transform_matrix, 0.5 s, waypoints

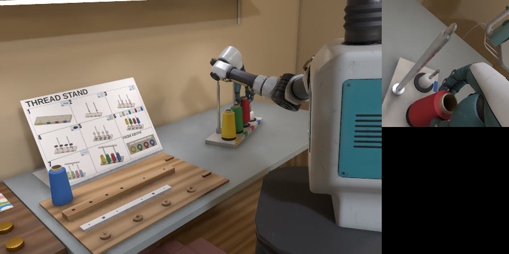R 309 -778 127, 0 0 -100, -50 -87 0, 39, tips 15 19 124, 24 73 125, 6 73 125, -10 43 56, -22 42 50. Base. Camera 111 609 523, 28 -90 -34, -96 -28 -5
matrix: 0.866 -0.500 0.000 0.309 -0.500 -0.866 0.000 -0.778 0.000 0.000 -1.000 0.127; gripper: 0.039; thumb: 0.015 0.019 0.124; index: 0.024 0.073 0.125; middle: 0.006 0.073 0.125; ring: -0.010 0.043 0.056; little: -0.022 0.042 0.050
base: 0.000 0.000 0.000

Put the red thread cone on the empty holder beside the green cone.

matrix: 0.866 -0.501 0.000 0.309 -0.501 -0.866 0.000 -0.778 0.000 0.000 -1.000 0.117; gripper: 0.024; thumb: 0.015 0.024 0.124; index: 0.024 0.071 0.125; middle: 0.006 0.071 0.125; little: -0.021 0.041 0.051
base: 0.000 -0.001 0.001
